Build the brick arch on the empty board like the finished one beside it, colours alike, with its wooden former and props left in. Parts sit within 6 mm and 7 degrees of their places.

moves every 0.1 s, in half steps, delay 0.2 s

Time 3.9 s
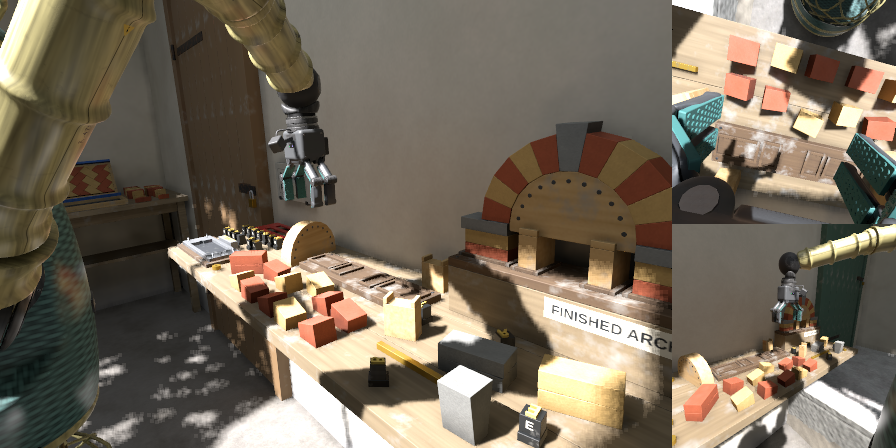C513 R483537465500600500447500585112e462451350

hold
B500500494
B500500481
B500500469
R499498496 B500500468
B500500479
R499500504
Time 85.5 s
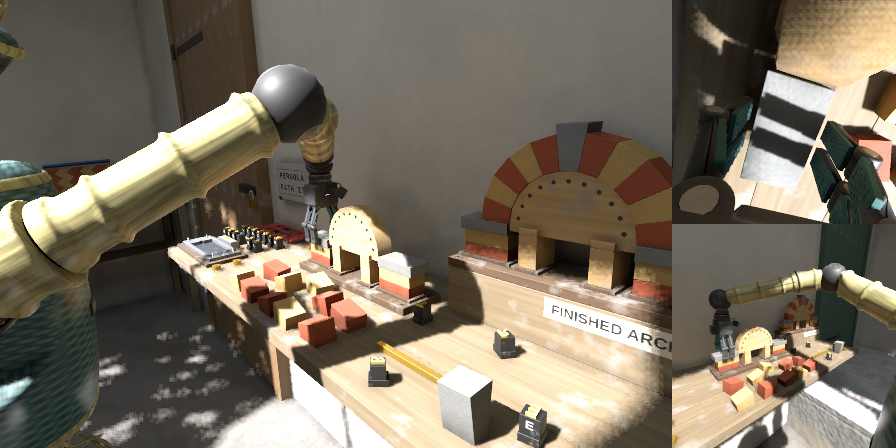C513 R486571535500600500418500442070e482488417

R447478436e499466440
R437492428e500468436
R433504425500502500500e502474439
R433512427e501478445
R430518428e499482451
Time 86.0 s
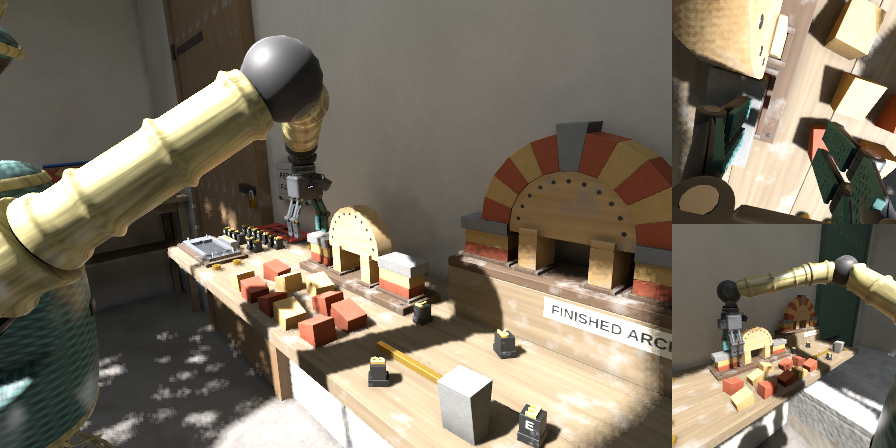C513 R473565520500600501418501442073e482479401

R430522430498500501500e498484456
R430526430e497486460
R431530433e498488465
R436530438e499492471
R444528448e499494479
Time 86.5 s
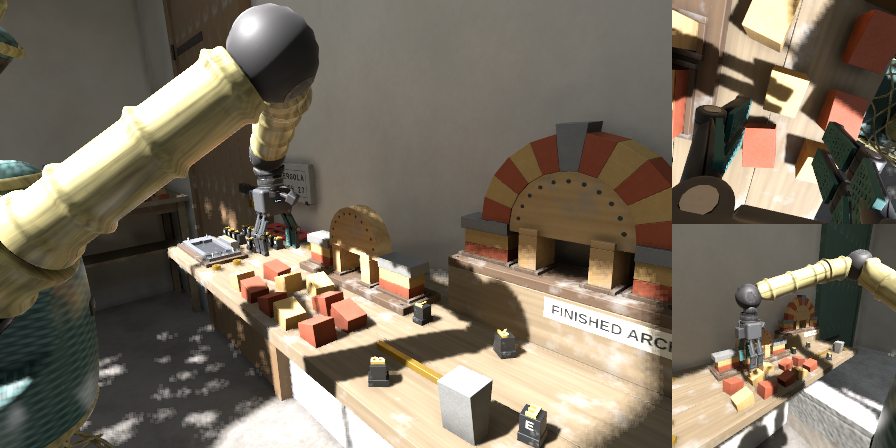C513 R454571500501600500418501443073e481475389

R460524462e499496485
R475516476e500498492
R489508487e501502496
hold
hold
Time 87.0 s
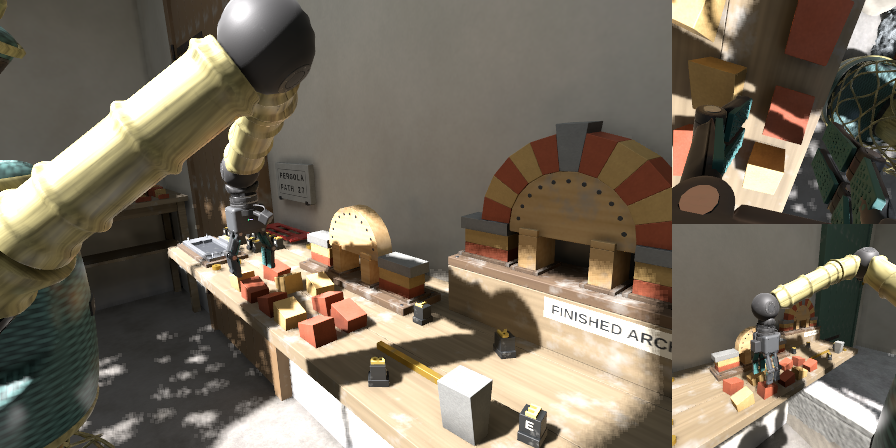C513 R443577489500600500418500443073e481473385

R500500502500502500500
hold
hold
R500522500500498500488
R502544499
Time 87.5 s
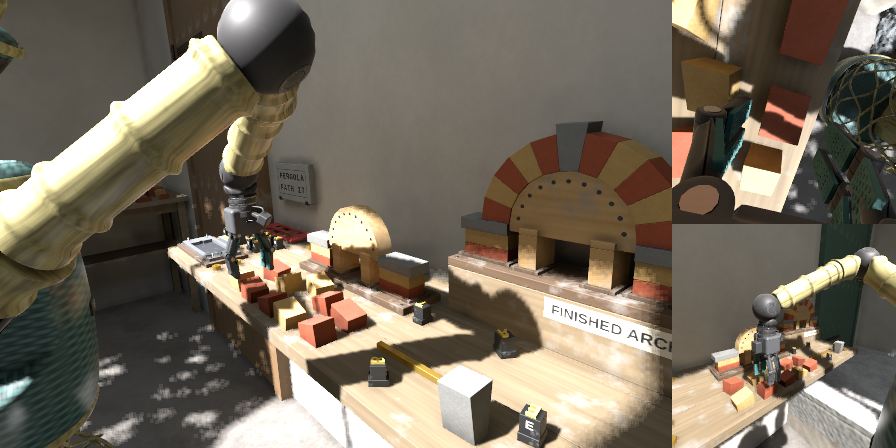C513 R443577489500600500417500444073e481473385

R502554499e514526518
R500552500
R500542500
R500528500
R498512500
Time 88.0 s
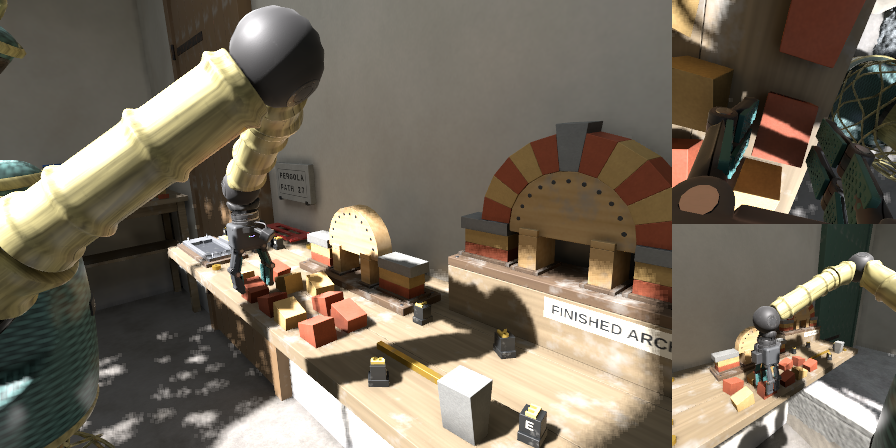C513 R443589489500600500418500443061e484478389

R500504500
hold
R500500500500500500475
hold
hold
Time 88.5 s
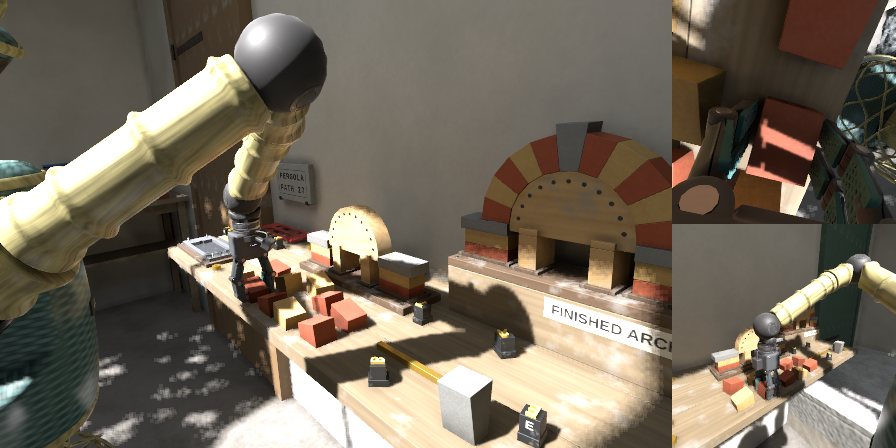C513 R443592489500600500418500443058e484479390

hold
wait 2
R500480502
R503458505e495488486
R513434513e492484482
R527420525e489482485
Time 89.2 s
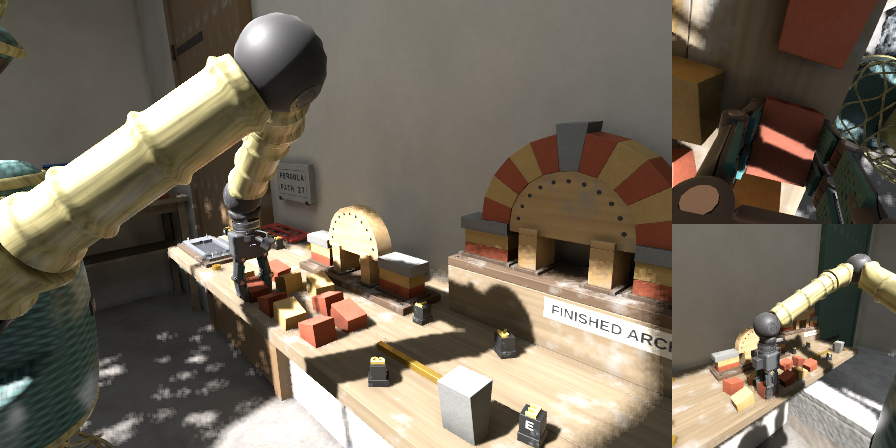C513 R444589489500600500418500443048e483478389

R545424543e492488500
R558440561e498498518
R566456569e501508533
R571464574e501512541
R569472574e499514547
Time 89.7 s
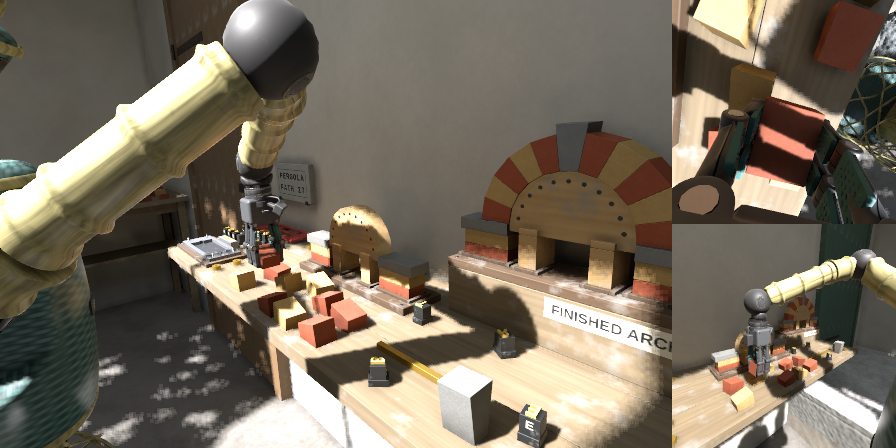C513 R455571500500600500418500443048e482476390

R571476574e500516551
R573480576502498499500e499520555
R573482574e499522557
R568486569e497522557
R562490562e496520552
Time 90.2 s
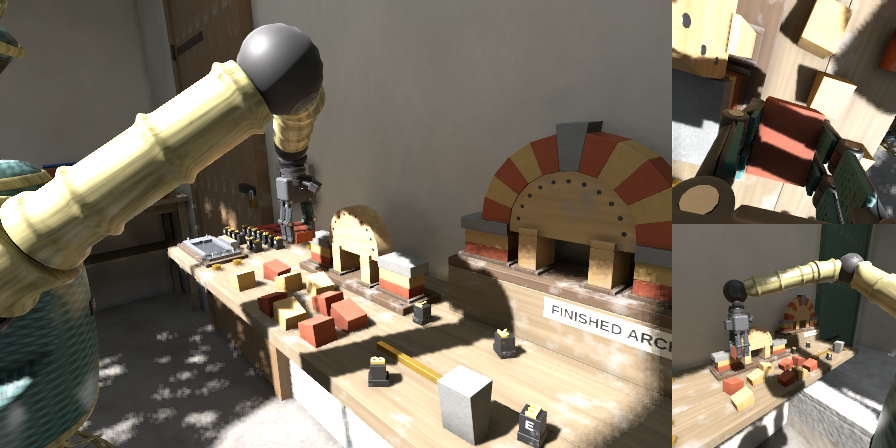C513 R475564520499600500418499442048e482482405

R548496542e497518538
R533500524
R516500510
hold
hold
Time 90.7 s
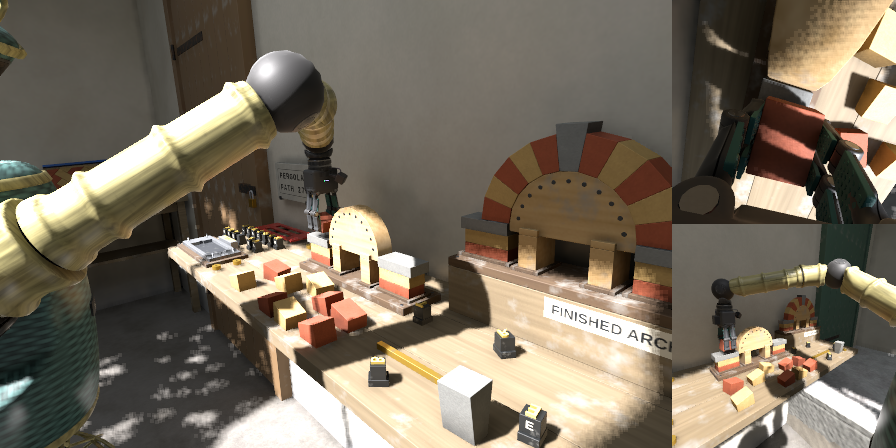C513 R488563532499600500418500442048e482486414

hold
R503508495
R507518489
R507518489
R506514491
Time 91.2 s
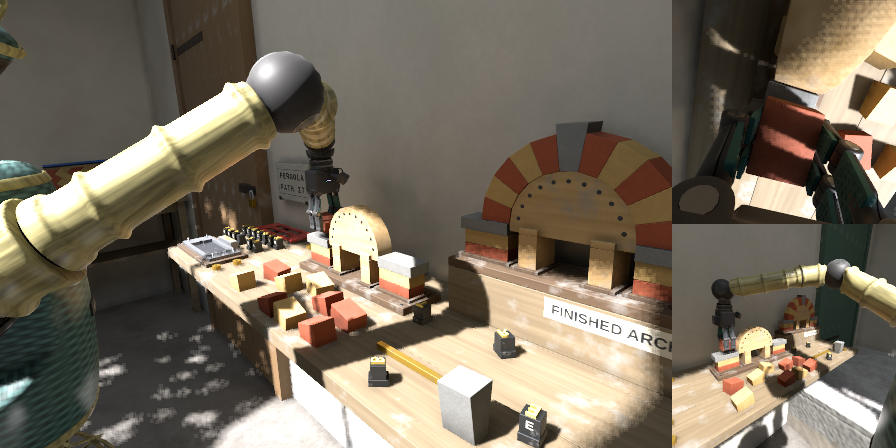C513 R489564532500600501418500442048e482486413

R503506495
R500504498500500500514
hold
hold
R500500500
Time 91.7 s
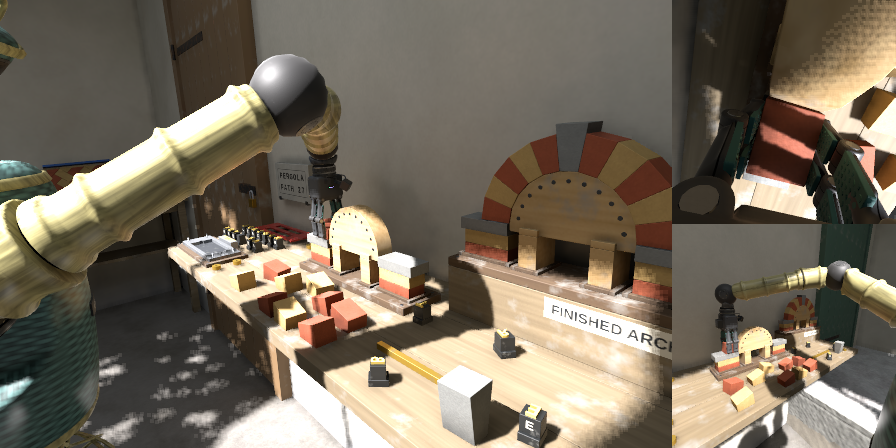C513 R490567530500600501418500442061e483487412

hold
hold
R494482507
R489460510500500500510e492488506
R484434498e489476493
R482418479e487462474
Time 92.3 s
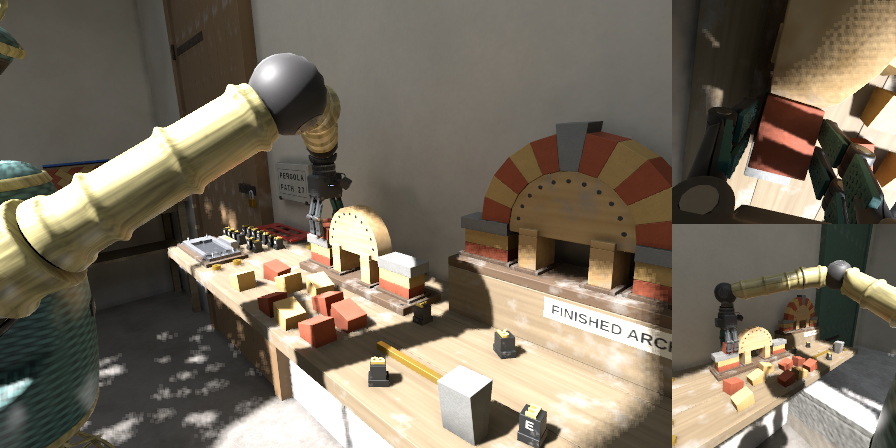C513 R489563531500600501418500442068e482486412

R486414454e489454452
R489424432e495458431
R493448414e501470414
R496470403498500501500e506480405
R497496397e509492401
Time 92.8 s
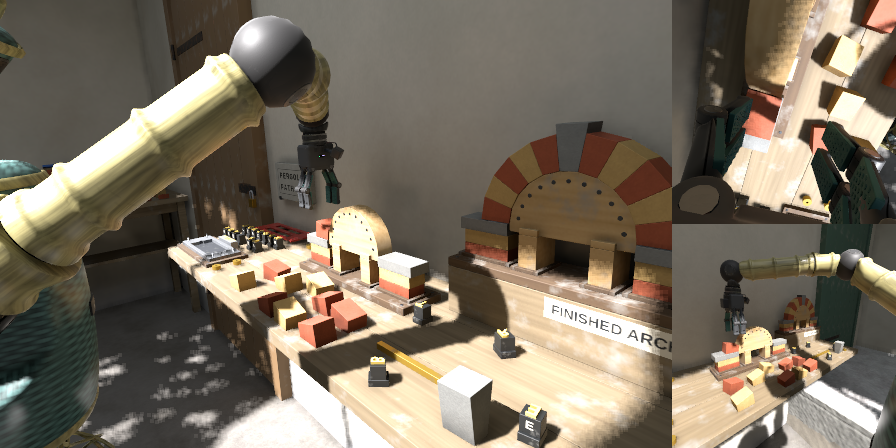C513 R486544517500600501418501442072e480475397

R499518397e511500400
R501538400e512512404
R503552406e512520412
R503562415e512526421
R504568419e513528427
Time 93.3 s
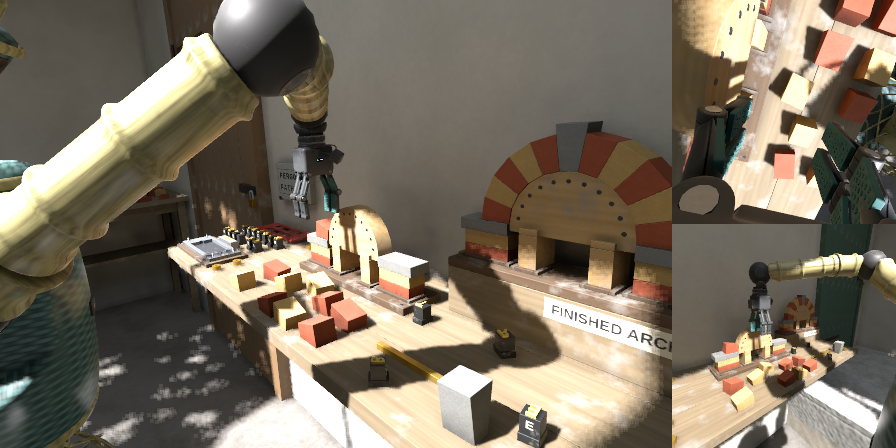C513 R485549490500600501418500442072e483476371

R505574425e513532433
R506578430e512536439
R508574438e510536447
R510566447e508532455
R510548459e506524466
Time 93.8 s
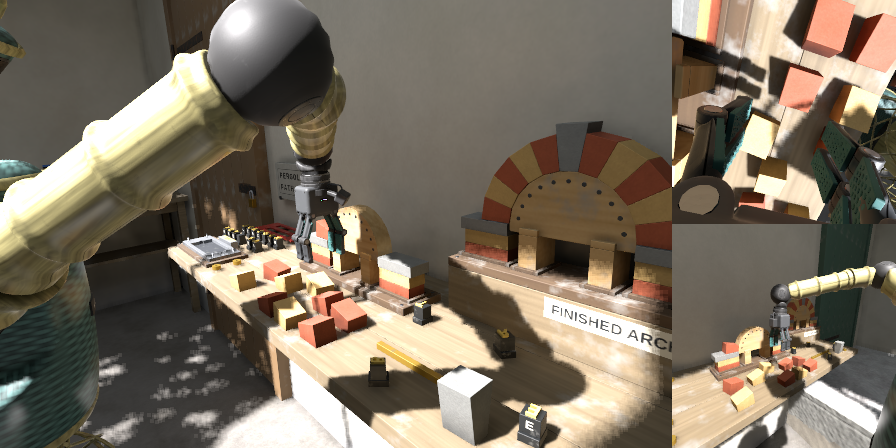C513 R487569470500600500418500442072e486485353

R508530473
R505514487
hold
hold
hold
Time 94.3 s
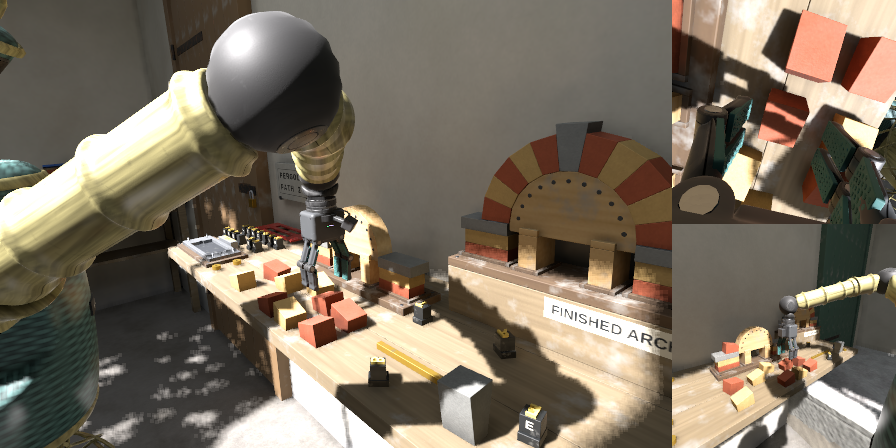C513 R489577463500600500418500442072e487489347

hold
R499522504500500500489
R501544506
R501556504e513522513
R500554500500502498500e512524509
R499542498e509520506
R500528500
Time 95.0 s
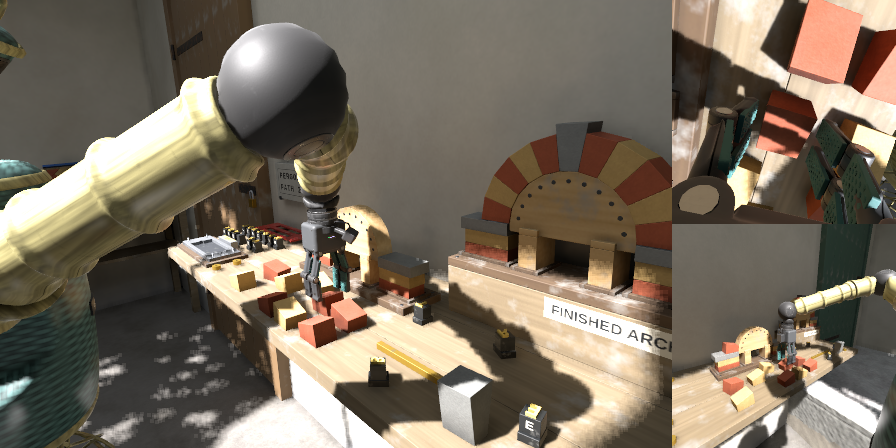C513 R489587464500600500418500442061e490493350

R500512502
hold
R500500500
R500500500500500500475
hold
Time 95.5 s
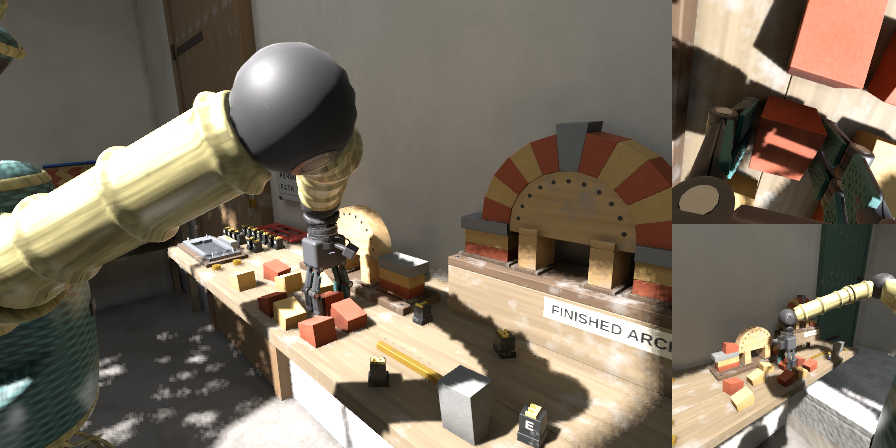C513 R489592464500600500418500443061e490494351

hold
hold
hold
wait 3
R500482500
R502464500
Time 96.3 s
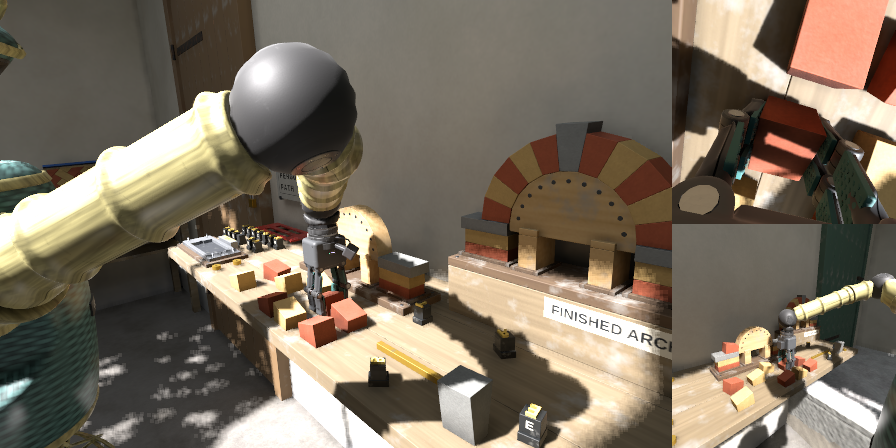C513 R489592464500600500418500443048e490494351

R513440499e489482487
R527424498e488482483
R550426497
R568434499
R577446506
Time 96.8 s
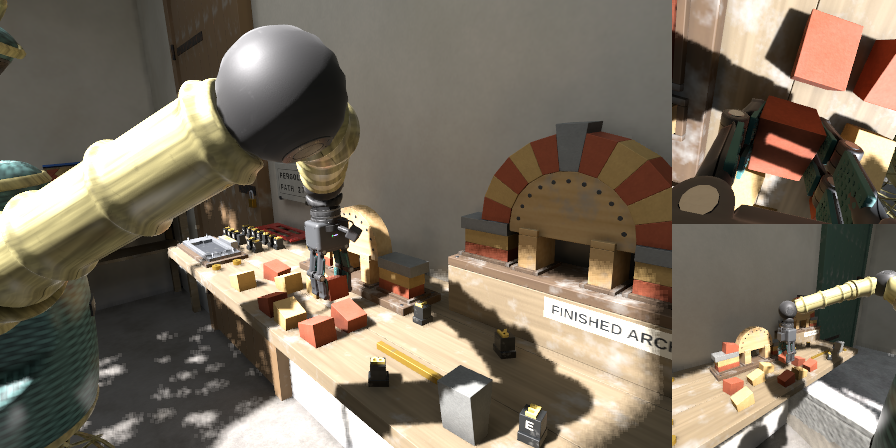C513 R494578464500600500418500443048e487490347

R584456511e505502515
R586464518e511508525
R587470524
R578476528500498498500
R564482533
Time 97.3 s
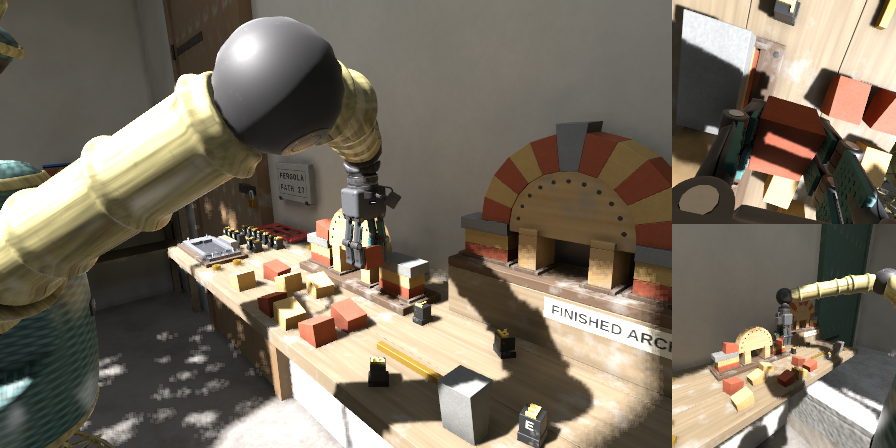C513 R516566466499600500418499443048e489490352

R544490531e509508539
R525498524
R511500513
hold
hold
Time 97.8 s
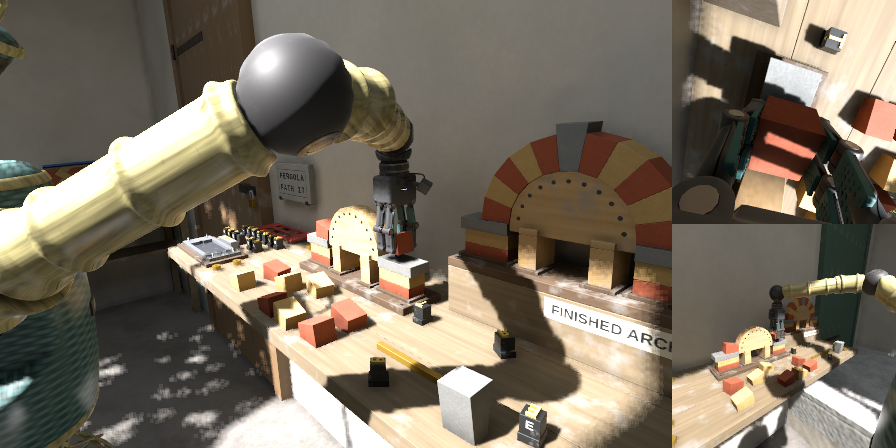C513 R530563473500600500418500442048e490491361

hold
R494510507
R489520512
R489520512
R492514508500502502500
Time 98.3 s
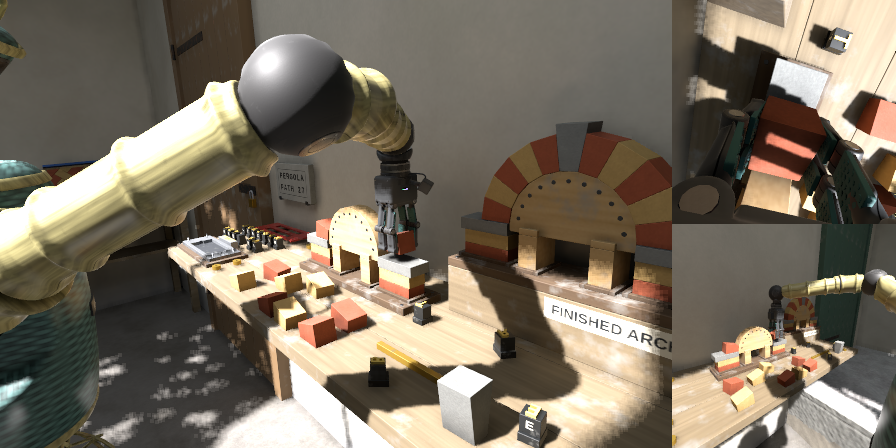C513 R529564474500600500418500442048e491491362

R495508505
R497504503500500500514
hold
hold
hold
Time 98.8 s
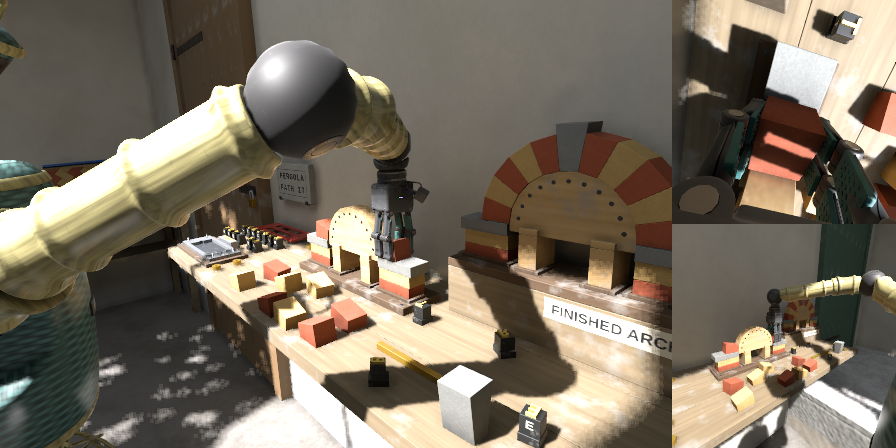C513 R527567476500600500418500443060e491492363

R500502500
hold
hold
hold
R506480493
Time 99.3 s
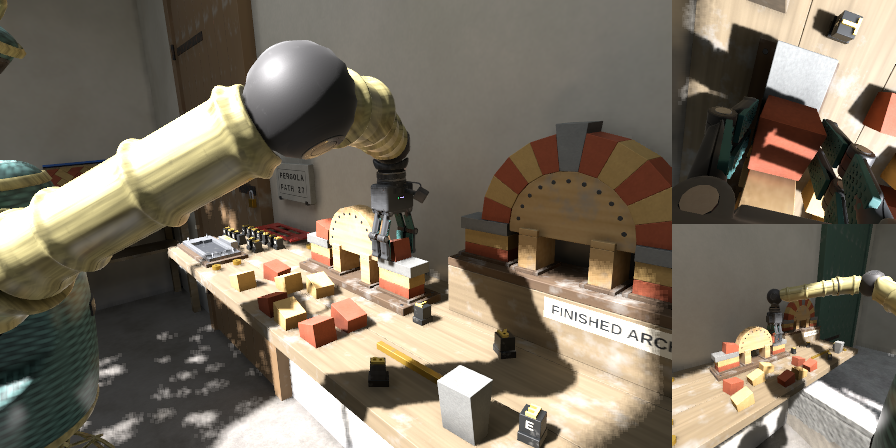C513 R527568476500600500418500442062e491492363

R510460484500500500510
R506442475e489482477
R495438470499500498500e486480472
R471448473497502497500e484476472
R444468477495502497500e482474471
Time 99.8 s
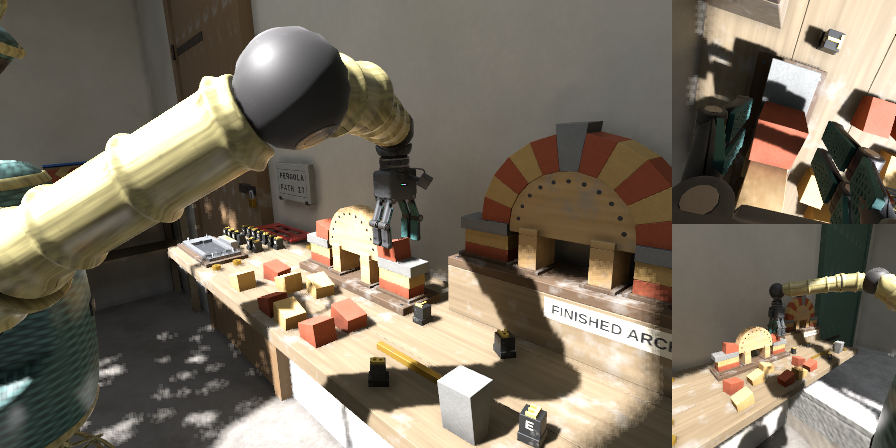C513 R529557471500600500418500443072e489488358

R421494479495502497500e482476471
R404514480494502499500e484480474
R400528479494502499500e487484478
R402538479493502496500e490488483
R401544477493504496500e493490488
